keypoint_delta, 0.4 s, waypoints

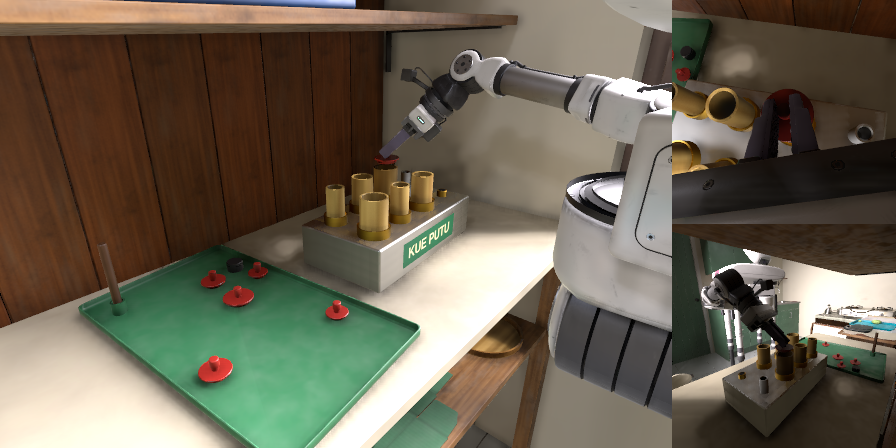R 104 220 904, -67 70 23, 32 0 95, 12. Base. Camera 420, -1 40 92, 100 3 0

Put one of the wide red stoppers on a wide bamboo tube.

R499523500503499512496499489 B500500500
